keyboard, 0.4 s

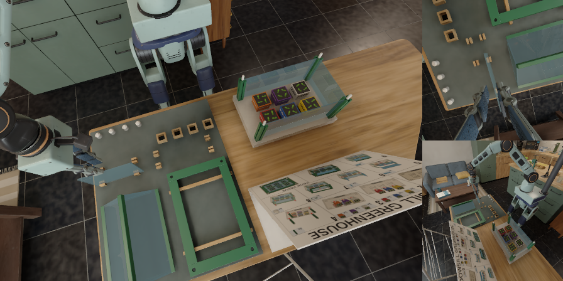R -332 501 135, 0 100 1, 30 0 -96, 19. Base. Camera 673, -4 93 37, 100 4 0

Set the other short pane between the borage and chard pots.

> a3 f13 s2
